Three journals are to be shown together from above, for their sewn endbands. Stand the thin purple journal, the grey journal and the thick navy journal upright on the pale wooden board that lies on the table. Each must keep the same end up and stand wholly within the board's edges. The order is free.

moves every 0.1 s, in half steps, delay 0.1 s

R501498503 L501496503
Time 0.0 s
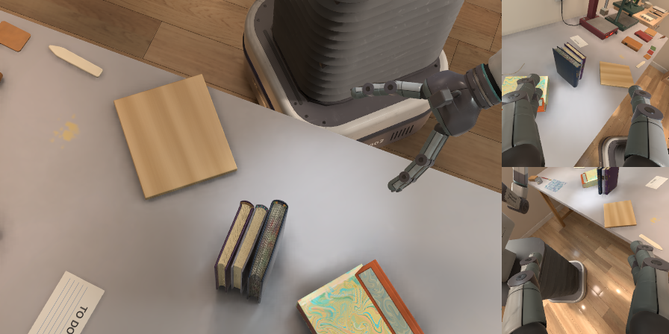C568 R474769497542562434411517458126t500425646i512574647m488574647e470778618 L558778366420555476464488593126t500575645i512426647m488426647e640814434

L497498501501498498500
L488502497502494497500
L473504489505488493500
L459506482508480488500
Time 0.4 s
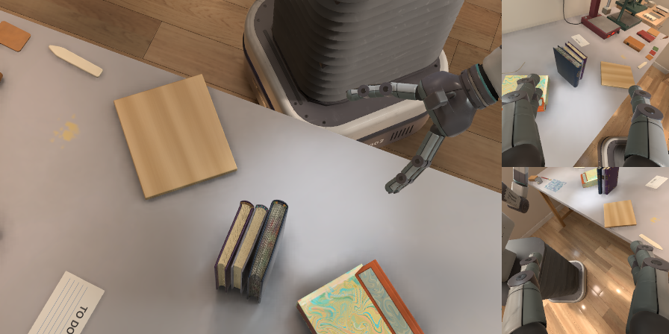C568 R474769497542562434411517458126t500425646i512574647m488574647e470778618 L556779366421556475462488591126t500575645i512426647m488426647e640813433

L448506477509474484500
L440504474510472482500
L436504473511470481500
L436504473512470482500
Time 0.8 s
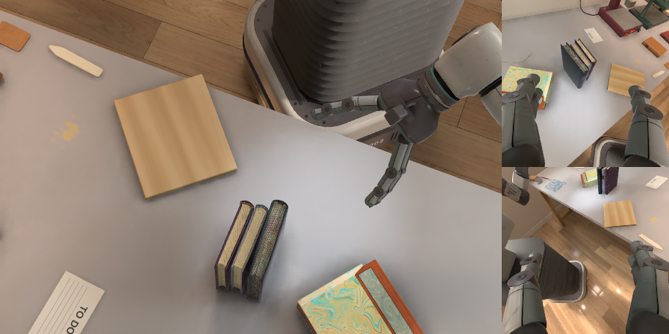C568 R474769497542562434411517458126t500425646i512574647m488574647e470778618 L545780360434567466444487582126t500575645i512426647m488426647e641806421

L436504473512468482500
L436506473511470483500
L438508474511470483500
L437512472512470482500
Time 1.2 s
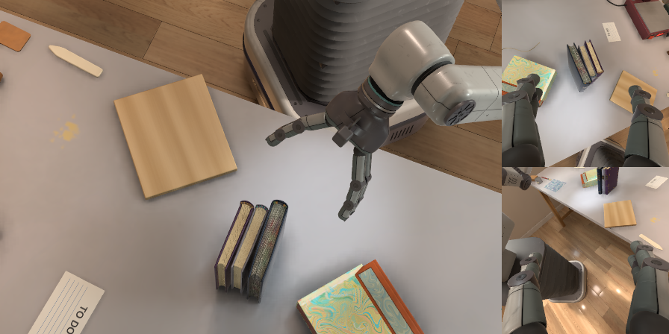C568 R474769497542562434411517458126t500425646i512574647m488574647e470778618 L532783353452578460426488567126t500575645i512426647m488426647e636791402

L440514471511470481500
L442522472511470481500
L449530475511470483500
L461534478510474485500
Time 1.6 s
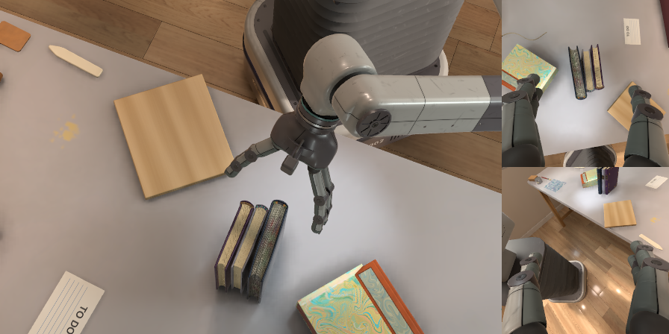C568 R474769497542562434411517458126t500425646i512574647m488574647e470778618 L518789346475588459411496545126t500575645i512426647m488426647e623761383

L477530484508480488500
L490524490505484493500
L497514498502492497500
hold
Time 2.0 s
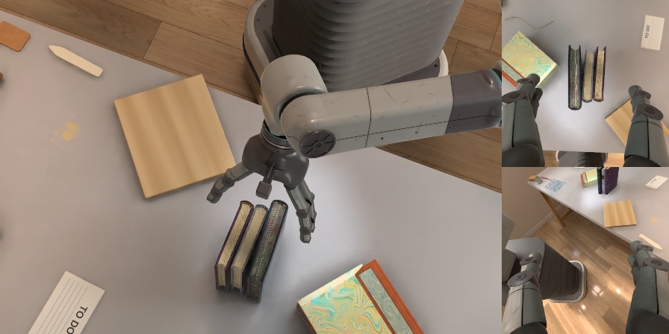C568 R474769497542562434411517458126t500425646i512574647m488574647e470778618 L515795343486591460406500534126t500575645i512426647m488426647e617744381

L501496503500500500500
hold
Lt500499500i500501500m500501500
L502504501t500494500i500506500m500506500
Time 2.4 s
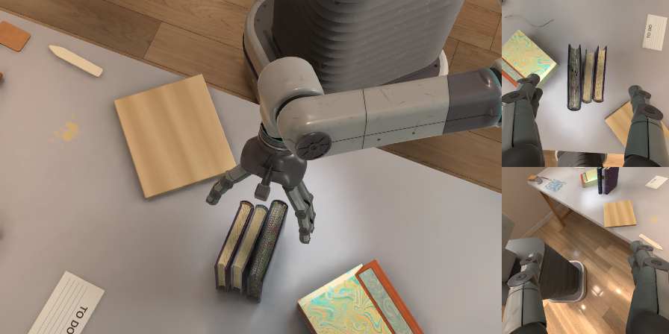C568 R474769497542562434411517458126t500425646i512574647m488574647e470778618 L515795343486591460406500534126t500575645i512426647m488426647e617743380

L502516501t500488500i500512500m500512500
L499536497t500488500i500512500m500512500
L497556493500502500500t500490500i500511500m500511500
L496570488t500493500i500511500m500511500
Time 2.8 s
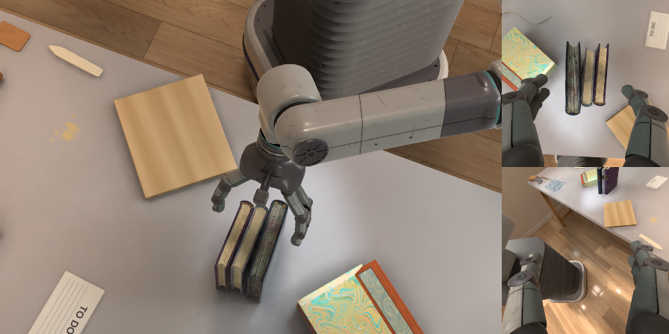C568 R474769497542562434411517458126t500425646i512574647m488574647e470778618 L515801342486591461406500534107t500563646i512439647m488439647e616743380

L496572485t500495500i500511500m500511500
L497558486t500495500i500511500m500511500
L497540491t500494500i500511500m500511500
L499520494t500493500i500511500m500511500
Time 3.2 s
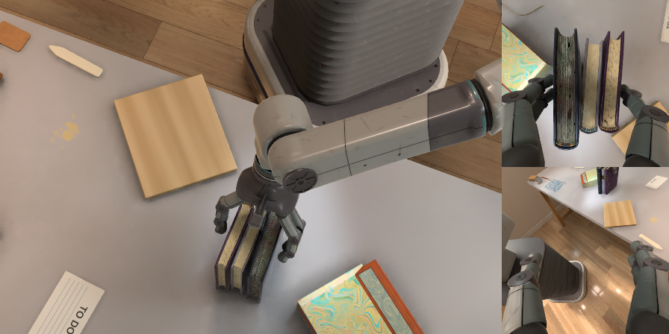C568 R474769497542562434411517458126t500425646i512574647m488574647e470778618 L514815338486591461406500535088t500556646i512451647m488451647e612740380

L500504500t500492500i500511500m500511500
Lt500491500i500512500m500512500
Lt500491500i500498500m500500499
Lt500499500i500500499m500502500
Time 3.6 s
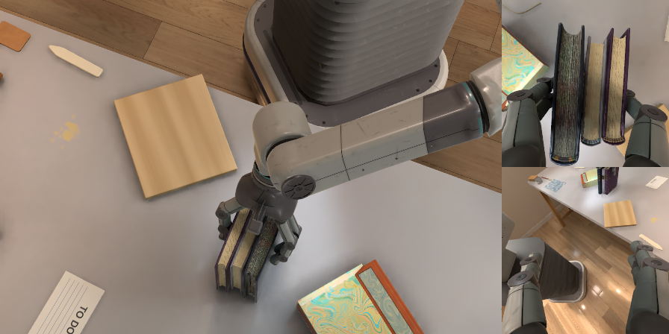C568 R474769497542562434411517458126t500425646i512574647m488574647e470778618 L513817338485591461406500535069t500548646i512462647m488462647e611739379

Lt500491499i500507498m500509498
Lt500482498i500518497m500519497
Lt500475496i500521496m500523495
Li500519497
Lt500471495i500523496m500526495
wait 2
L502490504t500471494
L502482504
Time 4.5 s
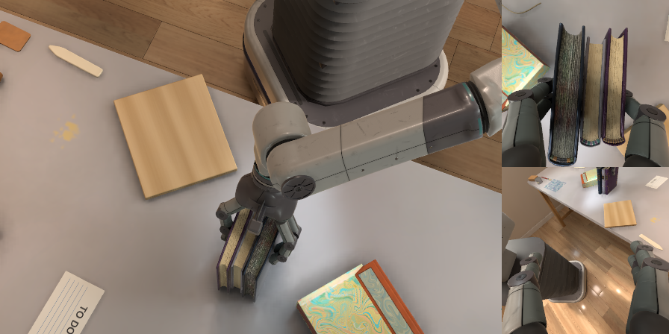C568 R474769497542562434411517458126t500425646i512574647m488574647e470778618 L513818337486591461406500535065t500545646i512463646m488463647e611739379

L501470503m500525494
L501456503
R504496505 L501454506
L503462507
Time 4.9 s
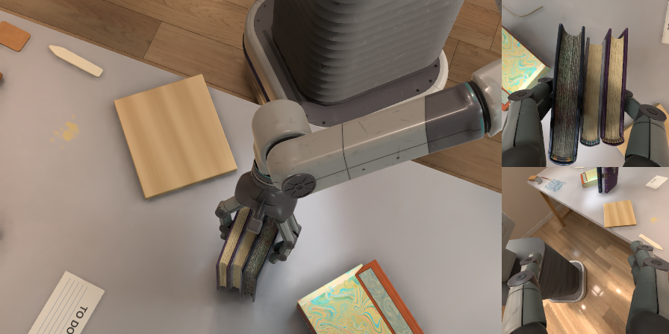C568 R474769497542562434411517458126t500425646i512574647m488574647e470778619 L513813337486591461406500535065t500545646i512464647m488463647e612739380

L502474504
L501484503
hold
L502490504
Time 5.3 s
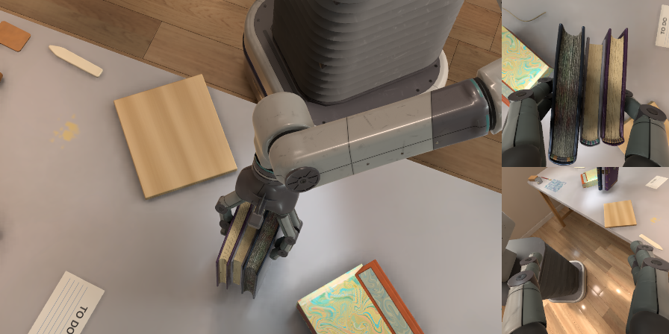C568 R474769497542562434411517458126t500425646i512574647m488574647e470778619 L513810337485591461406500535065t500545646i512463647m488463647e613739380

hold
hold
hold
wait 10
L498490513500504500500
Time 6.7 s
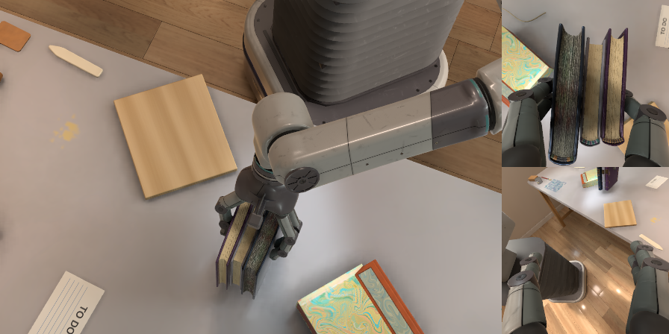C568 R474769497542562434411517458126t500425646i512574647m488574647e470778619 L513810337485591461406500535065t500545646i512463647m488463647e613739380

L493488522500508500500
L485488533500512500500
L478486546500518500500
L470488562500524500500
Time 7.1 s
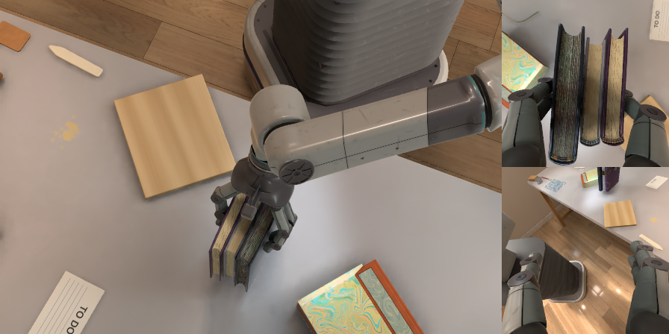C568 R474769497542562434411517458126t500425646i512574647m488574647e470778619 L510810343483591462410500543065t500545646i512463647m488463647e612738380

L463486572499530502500e484484499
L457486580499534502500e477480499
L457488584502536501500
L455488588500536500500
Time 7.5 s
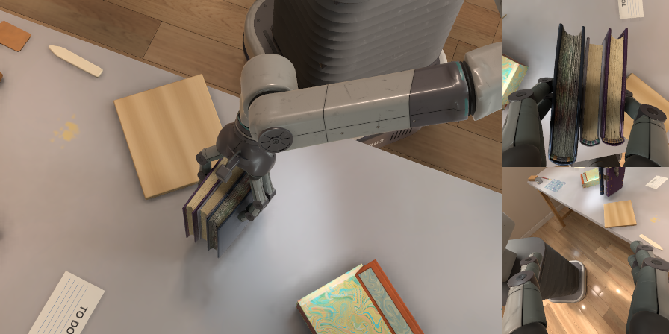C568 R474769497542562434411517458126t500425646i512574647m488574647e470778619 L502809356475591466420500560065t500545646i512463647m488463647e609735379

L453488587500536500500
L453490587500536500500
L456492586502536501500
L455492588502538501500
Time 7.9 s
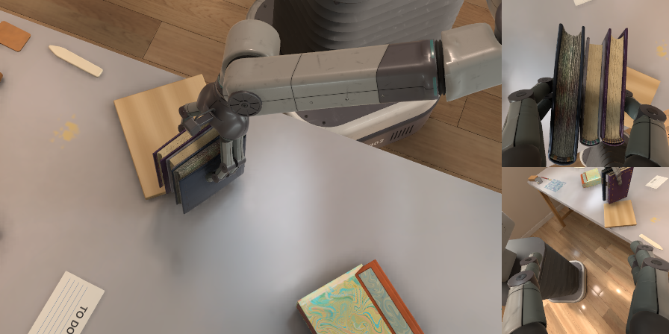C568 R474769497542562434411517458126t500425646i512574647m488574647e470778619 L491809374467591473438501579065t500545646i512463647m488463647e601728380

L456494582500536500500e449484504
L459500574500532500500e452488503
L468506561502526501500e455490506
L478510543502518501500
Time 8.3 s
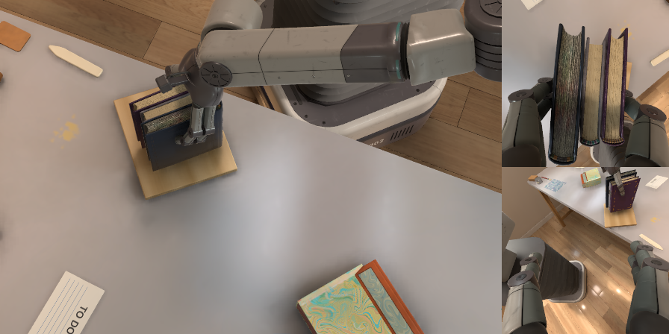C568 R474769497542562434411517458126t500425646i512574647m488574647e470778618 L481810390462591483459501591065t500545646i512463647m488463647e591724381

L488514528502512501500t500471495
L497512515500506500500
L501508506
hold
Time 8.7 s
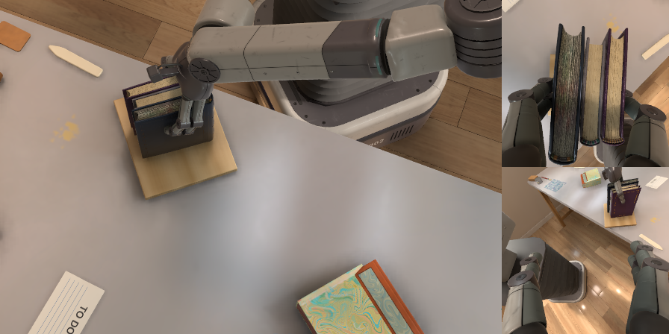C568 R474769497542562434411517458126t500425646i512574647m488574647e470778618 L478814395461591486467500594065t500545646i512463647m488463647e585723381

hold
L503498502500500500500
hold
hold
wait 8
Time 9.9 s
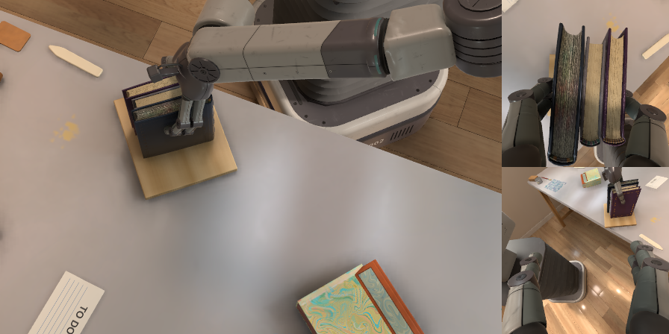C568 R474769497542562434411517458126t500425646i512574647m488574647e470778618 L478815395461591486467500594065t500545646i512463647m488463647e585723381

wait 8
L504496501t500479497i500516497m500518496
L504494501t500494500i500505500m500505500
Lt500501500i500499500m500499500
L503494502t500501500i500498500m500498500
L503494502t500501500i500498500m500498500
L505492503t500501500i500498500m500498500
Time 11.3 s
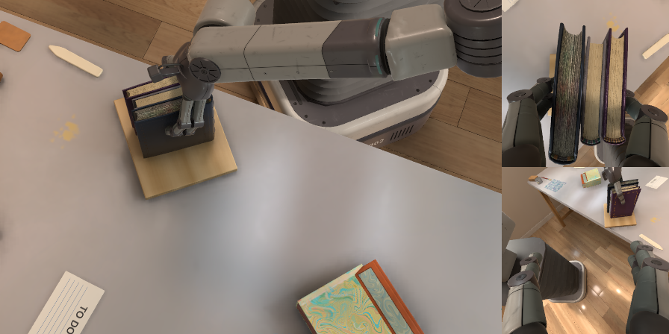C568 R474769497542562434411517458126t500425646i512574647m488574647e470778618 L479814395461591486467500594070t500548646i512461647m488461647e585723381

L507486505t500505500i500492500m500492500
L509478504t500512500i500485500m500486500
L515464506t500516500i500481500m500482500
L522450507t500516500i500480500m500481500
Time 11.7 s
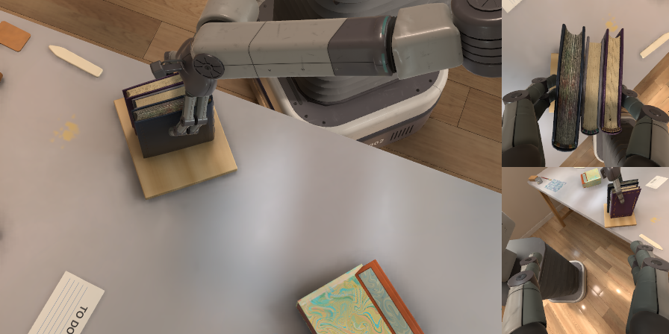C568 R474769497542562434411517458126t500425646i512574647m488574647e470778618 L480811395461591486467500594088t500556646i512451647m488451647e587722381

L529434510t500516500i500481500m500483500
L535424512t500509500i500488500m500487500
L537418513t500505500i500490499m500490499e550510498
L534420514t500503499m500494499
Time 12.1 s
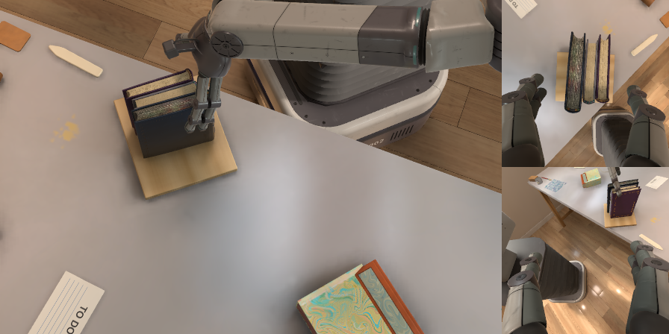C568 R474769497542562434411517458126t500425646i512574647m488574647e470778618 L486798397460591486467500594126t500573646i512430647m488430647e596722381

L531428511t500502499
L527440511t500501500
L519458508
L511472505
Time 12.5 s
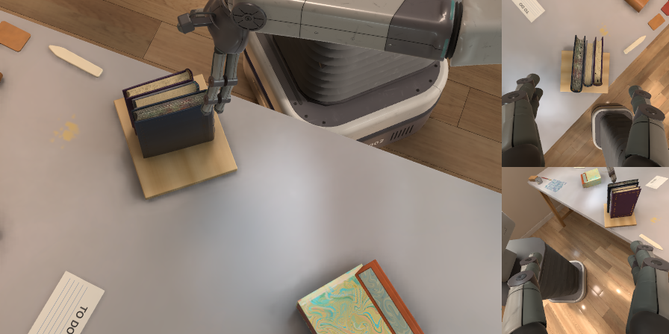C568 R474769497542562434411517458126t500425646i512574647m488574647e470778618 L492784400460591486467500594126t500575645i512426646m488426647e605725381

L506486502
L503494502
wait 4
L502494504
hold
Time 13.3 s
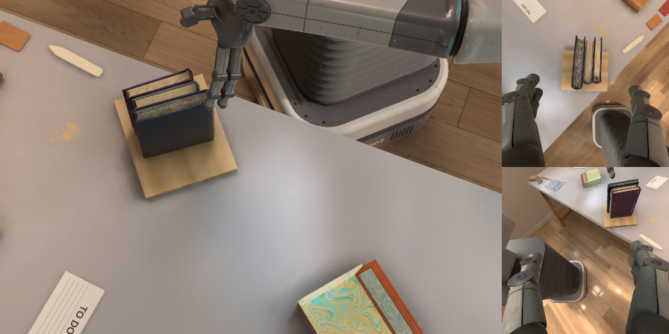C568 R474769497542562434411517458126t500425646i512574647m488574647e470778618 L493782400461591486467500594126t500575646i512426646m488426647e606725381

L503494502
hold
hold
hold
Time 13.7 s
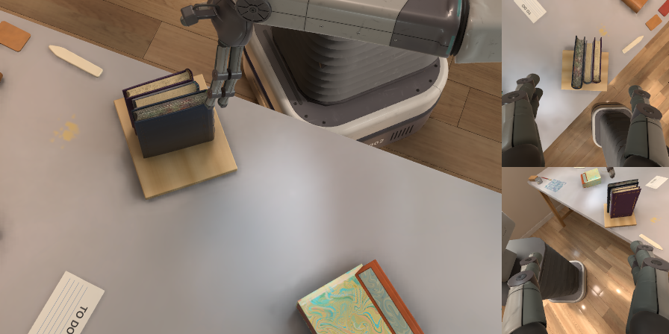C568 R474769497542562434411517458126t500425646i512574647m488574647e470778618 L493782400461591486467500594126t500575646i512426646m488426647e606725381

hold
hold
hold
hold
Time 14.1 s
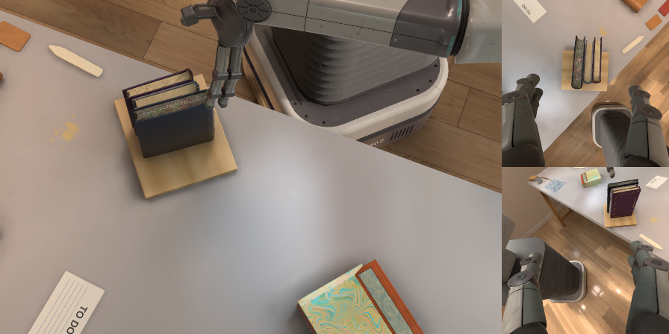C568 R474769497542562434411517458126t500425646i512574647m488574647e470778618 L493782400461591486467500594126t500575646i512426646m488426647e606725381

hold
hold
hold
hold
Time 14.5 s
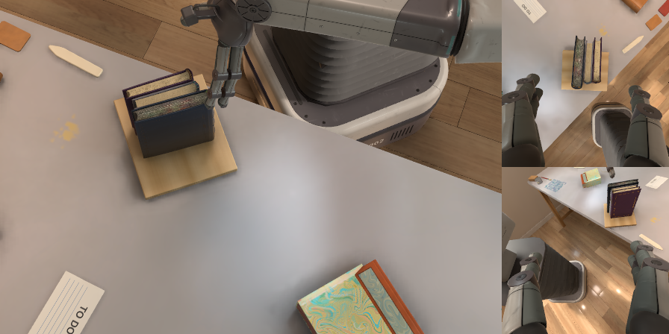C568 R474769497542562434411517458126t500425646i512574647m488574647e470778618 L493782400461591486467500594126t500575646i512426646m488426647e606725381

done
